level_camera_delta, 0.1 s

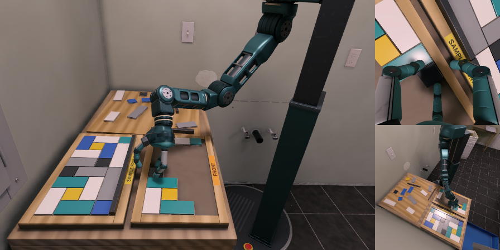R -95 514 613, -27 94 -19, -52 2 86, 62, tips 0 -40 153, 34 19 152, -34 20 152. Base. Camera 565, 3 49 87, 100 -6 0

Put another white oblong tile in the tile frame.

R500485504500500500501t500500500i500500500m500500500 B500500500
